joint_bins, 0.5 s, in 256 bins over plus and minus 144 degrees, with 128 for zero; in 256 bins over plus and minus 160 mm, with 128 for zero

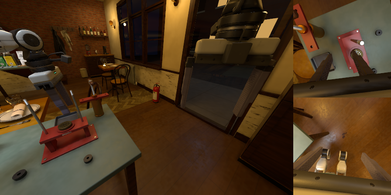R joints 140 16 -111 76 -43 98 -126, 434 -75 243, 0 0 -100, 0 -100 0, 128. L joints -6 122 10 90 125 -87 137, 410 475 154, 9 -6 -99, -75 -66 -3, 64. Torso joints 196. Base. Head 17 27. Camera 158 26 394, 85 26 -46, 29 -96 0

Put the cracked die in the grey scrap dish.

128 128 128 128 128 128 128 255 135 126 121 141 124 130 133 127 128 128 128 128 128 128
